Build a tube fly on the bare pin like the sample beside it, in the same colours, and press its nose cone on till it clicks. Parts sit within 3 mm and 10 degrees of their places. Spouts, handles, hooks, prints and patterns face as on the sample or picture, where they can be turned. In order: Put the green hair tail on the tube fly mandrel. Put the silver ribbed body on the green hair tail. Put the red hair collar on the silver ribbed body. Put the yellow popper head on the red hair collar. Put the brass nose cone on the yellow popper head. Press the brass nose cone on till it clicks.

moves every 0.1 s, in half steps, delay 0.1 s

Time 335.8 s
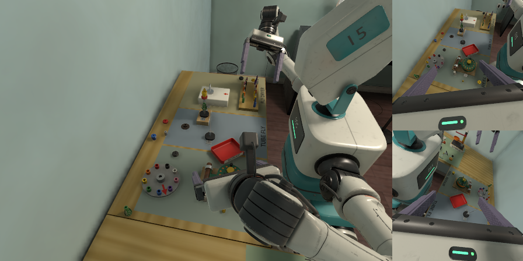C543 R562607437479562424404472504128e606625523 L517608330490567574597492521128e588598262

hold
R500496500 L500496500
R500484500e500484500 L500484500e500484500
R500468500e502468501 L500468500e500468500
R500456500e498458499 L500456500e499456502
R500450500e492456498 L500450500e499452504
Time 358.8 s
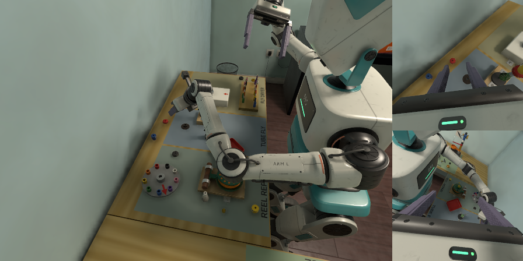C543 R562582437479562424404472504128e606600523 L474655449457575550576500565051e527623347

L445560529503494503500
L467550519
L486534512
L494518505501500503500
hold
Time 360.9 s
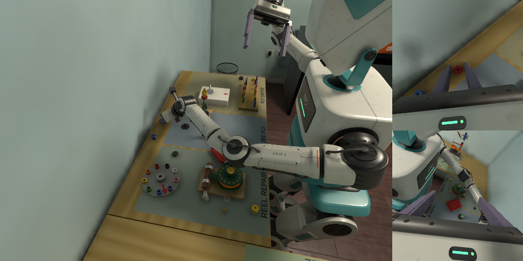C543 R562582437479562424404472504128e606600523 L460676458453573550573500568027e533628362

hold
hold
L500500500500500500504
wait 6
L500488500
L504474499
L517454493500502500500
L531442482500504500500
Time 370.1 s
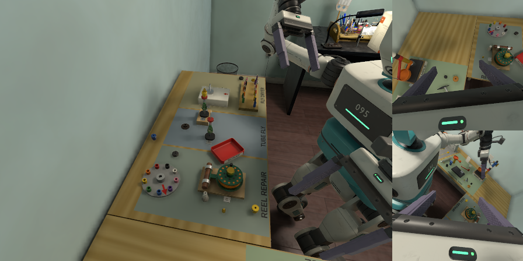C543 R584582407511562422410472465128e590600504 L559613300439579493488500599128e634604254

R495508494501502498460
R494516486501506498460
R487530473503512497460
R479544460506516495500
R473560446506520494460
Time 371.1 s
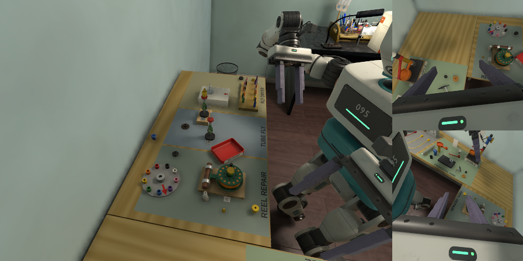C543 R574605387496568427402483490047e583602498 L559613299439579492488500599128e634604254

R466576435507528492500
R466576433507528492500
R466574435507530492500e459500437
R466574435507530492500e461498431
R468574436507528492500e462508427
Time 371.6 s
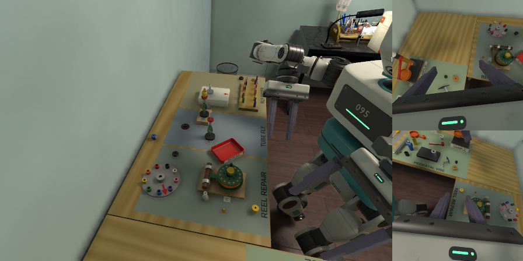C543 R565626369484573434402492515048e572603483 L559613299439579492488500599128e634604254

R465576437507528492500
R465576437509530492500
R467576437509530492500
R467576437506528494500
R468576440506526494500
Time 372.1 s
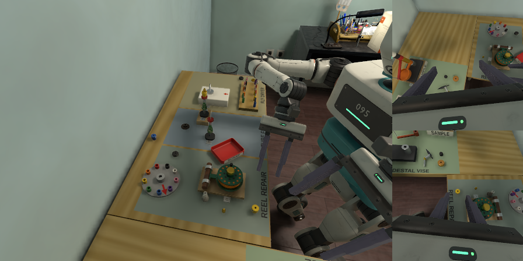C543 R556646351474580446409498540048e563607461 L559613299439579492488500599128e634604254

R474574450504520495500
R478568464503512497500
R484552478501506498500
R491534489
R497516495
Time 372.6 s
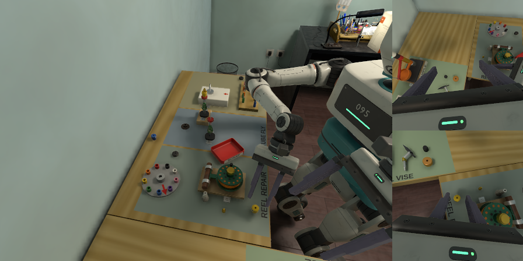C543 R550665339470583453416500554048e562615445 L559613299439579492488500599128e634604254

hold
hold
R497510497
R495520494
R495524494
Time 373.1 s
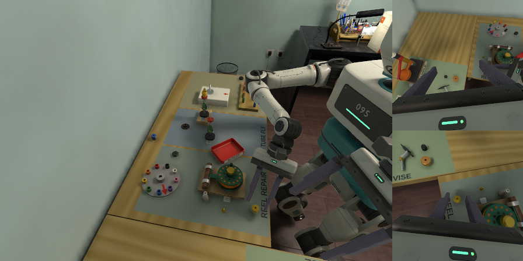C543 R549668338470583453416500554048e562617444 L559613299439579493488500599128e634604254

R495526494
R495524494
R497520497
hold
R500504500
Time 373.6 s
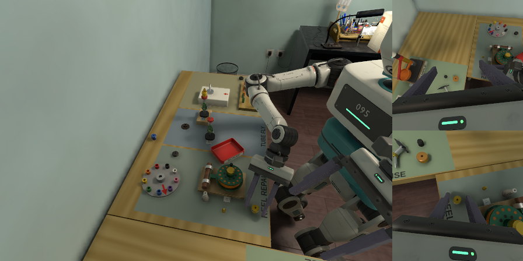C543 R548674337470583453416500554048e562620443 L559613299439579493488500599128e634604254

R500500500
R500500500500500500469
hold
hold
hold
hold
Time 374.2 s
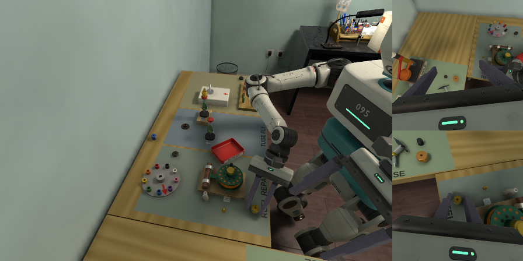C543 R548675336470583453416500554025e562621443 L559613299439579493488500599128e634604254

hold
hold
R500500500500500500493
R500500500500500500504
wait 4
R500488500e497484497
R500474500e496478499
R499450502
R499430504500502500500
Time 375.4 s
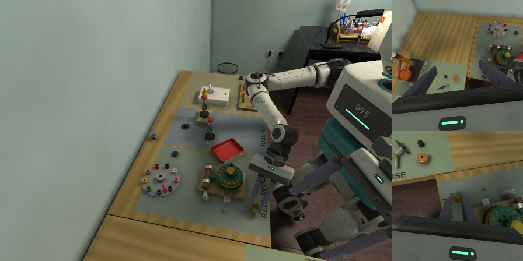C543 R548672336470583453416500554023e562618443 L559613299439579493488500599128e634604254

R495416515502504501500
R491412529500508500500
R484424552500514500500
R477442573500520500500
R471460585501524498500
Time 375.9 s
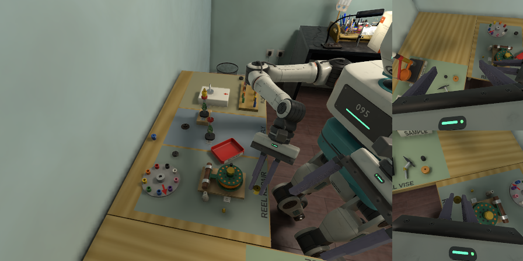C543 R546651343466583455420500559023e561607448 L559613299439579493488500599128e634604254

R469472593501526498500
R468478595502526501500
R468478595502526501500e518482564
R468476595500526500500
R470478597500526500500
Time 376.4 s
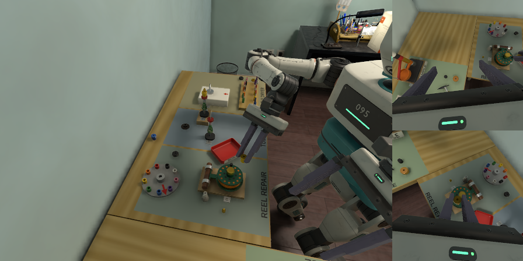C543 R538642369457583464436500577023e565603466 L559613299439579493488500599128e634604254

R470478596502526501500
R470478596503526499500
R470478596501528498500
R470478596500528500500
R471476594502526501500
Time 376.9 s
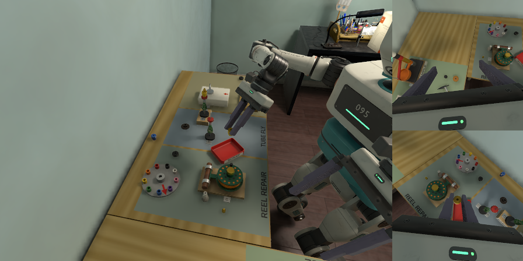C543 R530636395450583476457501590023e572601483 L559613299439579493488500599128e634604254

R472480590502524501500e533490544
R476494576500520500500
R482508559500514500500
R488516540
R493518521502502501500
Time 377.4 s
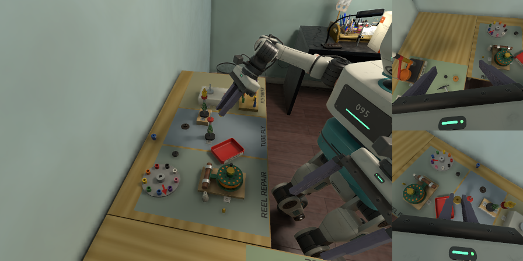C543 R523633418446583486476501597023e581601495 L559613300439579493488500599128e634604254

R498512508
hold
hold
R494502505
R488502511
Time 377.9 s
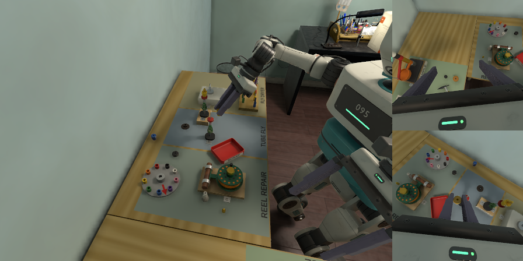C543 R522635421445583487477500597023e582602497 L559613299439579493488500599128e634604254

R482502517500502500500
R477502520
R476502522500502500500
R478504523
R482504517
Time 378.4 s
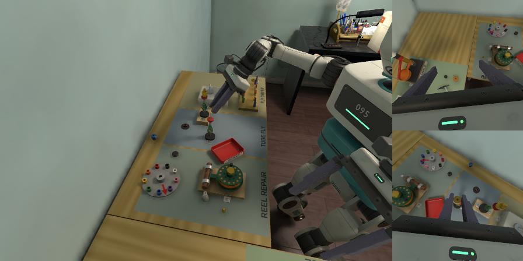C543 R516636426445583488479500598023e584603498 L559613299439579493488500599128e634604254

R486506512
R494510506
R497514501
R500520500
R500526500
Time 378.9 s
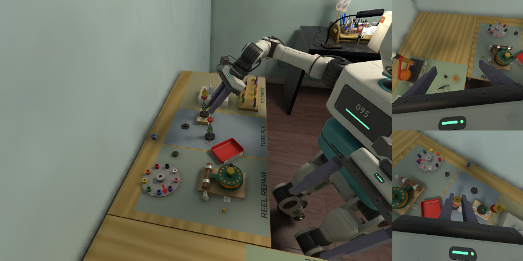C543 R514639428445583488479500598023e585604499 L559613299439579493488500599128e634604254

R500530500
R500530500
R500524500
R500516500500502500519
R500508500
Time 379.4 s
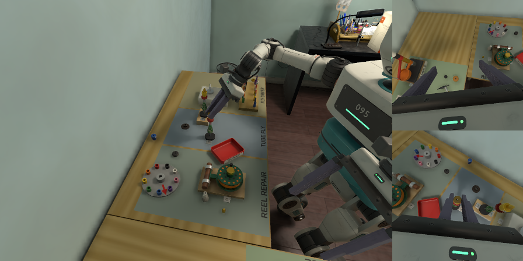C543 R514646428445583488479500598023e586607500 L559613299439579493488500599128e634604254

hold
R500500500
hold
hold
R500486500
R501472498500498500500
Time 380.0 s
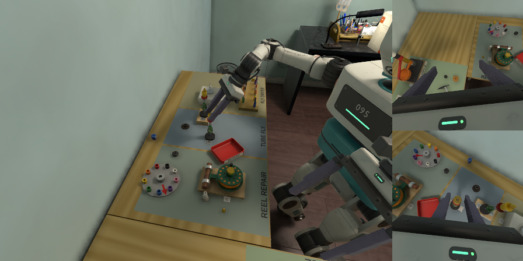C543 R514646428445583489479500598042e586607500 L559613299439579493488500599128e634604254

R503460484500494500500
R502458465501488498495e483476482
R504476432501478498500e470480468
R508500406503470497500
R510512394503464497500
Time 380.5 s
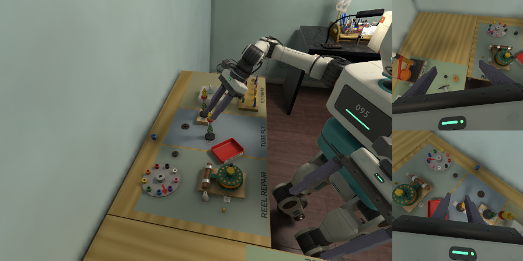C543 R515638417448583482467499594042e582603496 L559613299439579493488500599128e634604254

R513512391501462496500
R512510393501462498500
R512510393501464498500
R512512393501464498500
R512514393503462499500
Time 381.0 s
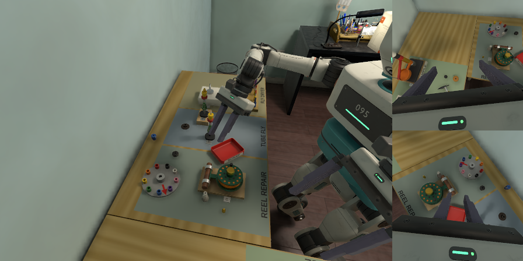C543 R518641387459586468436499577037e570604479 L559613299439579492488500599128e634604254

R512520393503462497500
R512528395501464496500
R512538399501466498500
R513546405501466498500
R512554407501468498500
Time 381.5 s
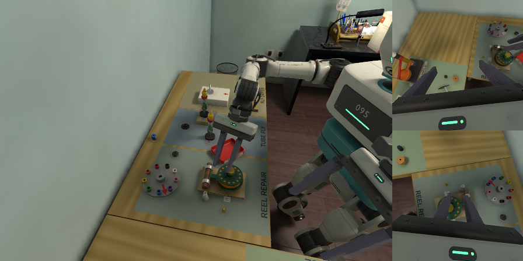C543 R522649358475588459414499550037e562607458 L559613299439579492488500599128e634604254

R510558413501470498500
R505564430500478500500
R499564449500486500500
R497552470
R497534484
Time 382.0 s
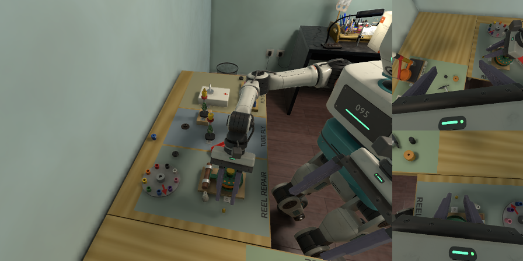C543 R523666339487588455405501530037e562614439 L559613299439579492488500599128e634604254

R497516495499500502500
hold
R500500500
hold
R500502500
R501510498
R499518496
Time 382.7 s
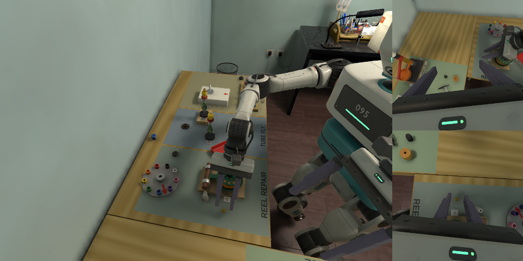C543 R523669338486588455405500530037e562617437 L559613299439579493488500599128e634604254

R498524493
R496528492
R497526495
R499520496
hold
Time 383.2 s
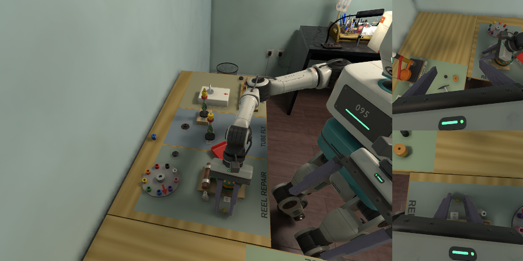C543 R522676336486588455405500530037e563620435 L559613299439579493488500599128e634604254

R500502500
R500500500500500500470
hold
hold
hold
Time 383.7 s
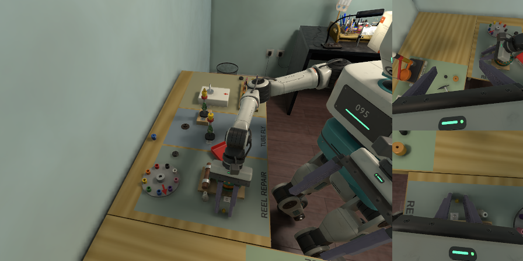C543 R522677336486588455405500530023e563620434 L559613299439579493488500599128e634604254

hold
hold
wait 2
R500488500
R499472502
R499446502
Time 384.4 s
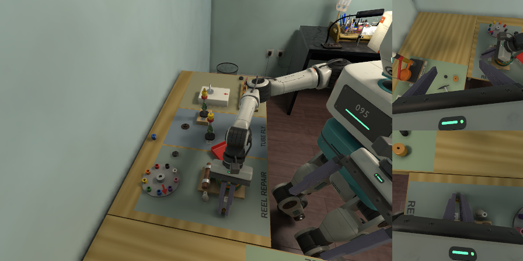C543 R522675336486588455405500530012e563620434 L559613299439579493488500599128e634604254

R499424504500502500500
R498412518500506500500
R497412537500510500500
R494428561500516500500
R492448581501524498500
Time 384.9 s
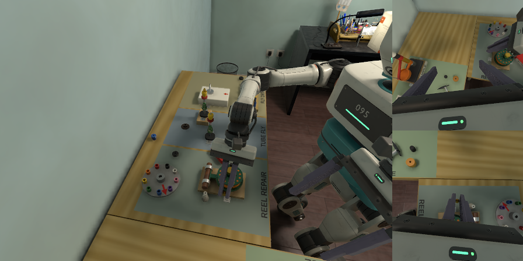C543 R522654342483588456407500536012e561610438 L559613299439579493488500599128e634604254

R489464595501528498500
R489474601501528498500
R489480603500528500500
R489480603502528501500e519486581
R491480602503528499500e522480572
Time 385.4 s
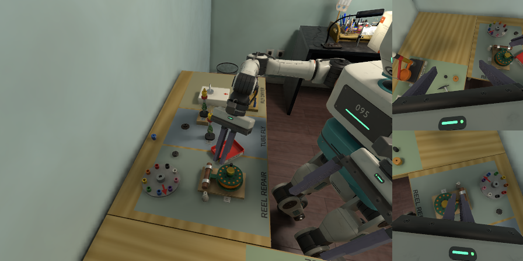C543 R519645369471588462420500559012e563606460 L559613299439579493488500599128e634604254

R491480602501528498500
R489480603501530498500
R489476603501530498500
R491478602503528499500
R491480602502528501500
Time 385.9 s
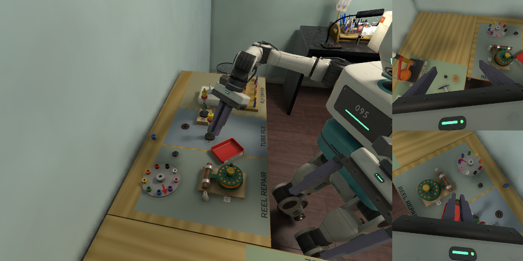C543 R516639397463588471439500579012e571602480 L559613300439579493488500599128e634604254

R489480601500528500500
R491482598500528500500
R493492582500522500500
R494506565503516499500
R495518542503508499500
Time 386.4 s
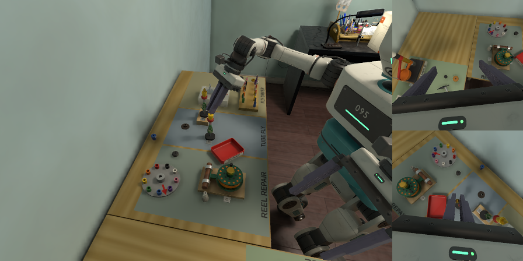C543 R514635423457588481460500591012e580602494 L559613299439579493488500599128e634604254

R497520524500504500500
R499512510
hold
hold
R501506498
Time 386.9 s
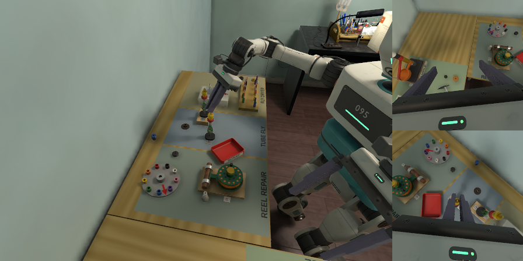C543 R513638428456588482462500593012e583604498 L559613299439579493488500599128e634604254

R501510498
R501512498
R500512500
R500512500
R500510500500500500510
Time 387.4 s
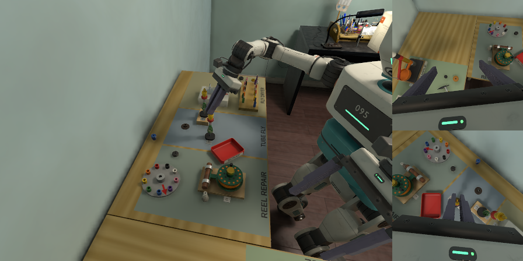C543 R513641428457588482462500593012e584604498 L559613299439579493488500599128e634604254

R500506500500500500509
hold
R500502500
hold
hold
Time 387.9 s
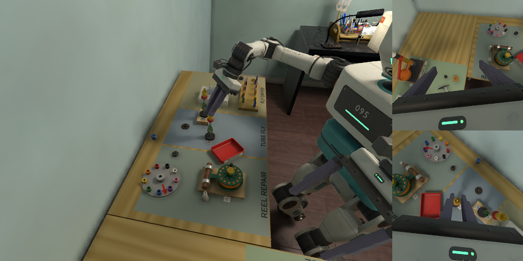C543 R513642427456588482462500593021e584605498 L559613299439579493488500599128e634604254

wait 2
R500492500501500498500
R502484501502500494479
R502480501505500489500e484478483
R502480501508500481500
R504488501510500476500
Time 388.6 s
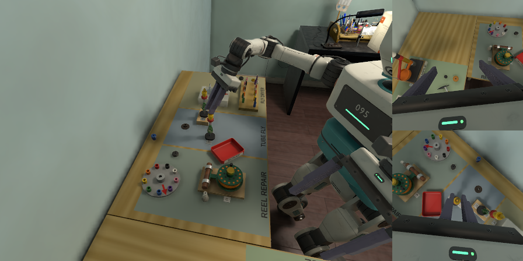C543 R514639428462591485462500593016e582603496 L559613299439579493488500599128e634604254

R506500502513500473500
R505502504513500471500
R505502504513500471500
R506502502511500472500
R506500502510500476500e478480456
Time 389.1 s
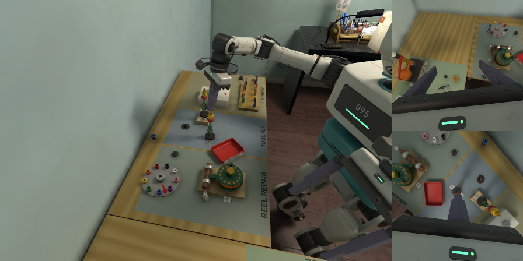C543 R515639428489599495462500593000e573598484 L559613299439579492488500599128e634604254

R504500501507500483500
R502500501505500491500e493484481
hold
hold
hold
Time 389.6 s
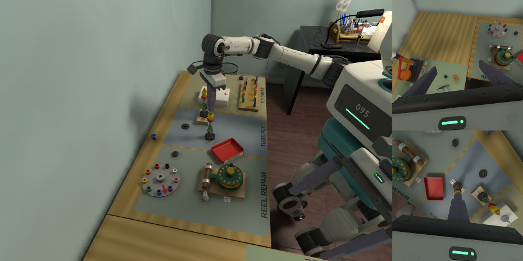C543 R516638429500600500462500593000e570593476 L559613299439579493488500599128e634604254

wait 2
R500504500
R500510500e501496503
R499514502e505492506
R499514502e506494508
R499518504
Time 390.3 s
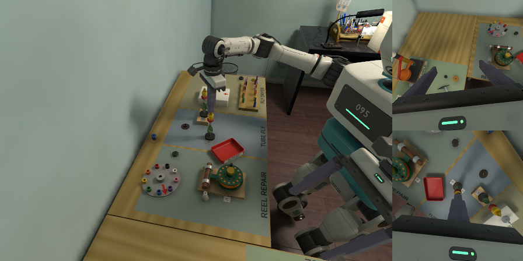C543 R516640429500600500462500593000e570593477 L559613299439579493488500599128e634604254

R499522504
R498528506
R498532506
hold
hold
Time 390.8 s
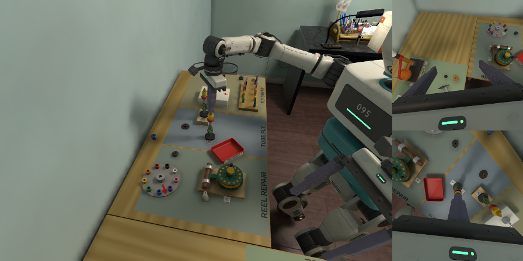C543 R516640429498600499462500592000e571592478 L559613299439579493488500599128e634604254

R499522504
R499508502503500497540
R499486502503500497540
R502460501500500500540
R517442499495500509540
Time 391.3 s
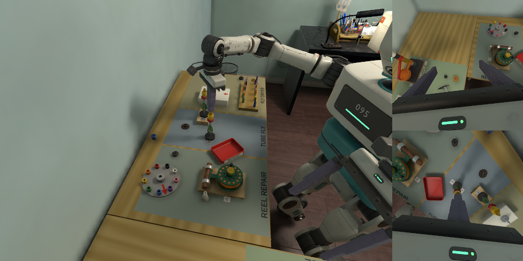C543 R516638429500600500462500593001e570592476 L559614299439579493488500599128e634604254

R533446502492500519540
R542458505490500524540
R549468503490500526540
R546476502490500524540
R535482502490500518536
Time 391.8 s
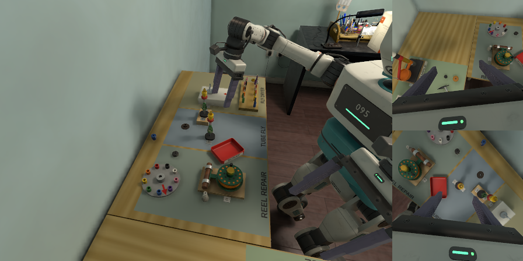C543 R526626429480598492462499593101e578589489 L559613300439579493488500599128e634604254

R523488501495500511500
R515492500496500507500
hold
hold
R500500500
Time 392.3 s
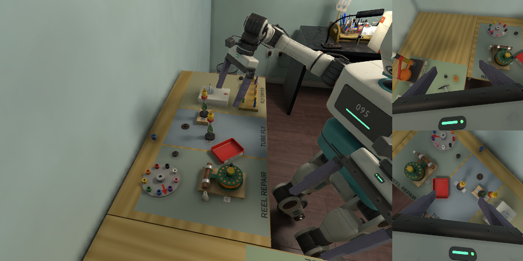C543 R531623430471595488462500593128e585591497 L559613299439579493488500599128e634604254

hold
hold
hold
hold
hold
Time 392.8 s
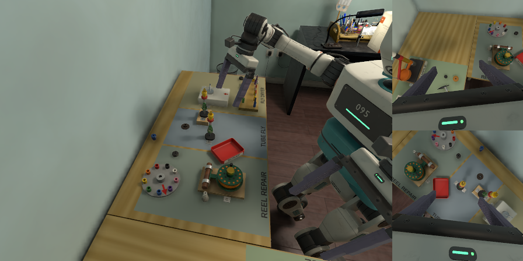C543 R531623430471595488462500593128e584591497 L559613299439579493488500599128e634604254

hold
hold
hold
hold
hold
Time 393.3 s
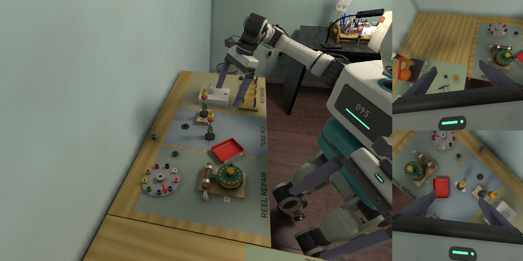C543 R531623430471595488462500593128e584591497 L559613299439579493488500599128e634604254

done
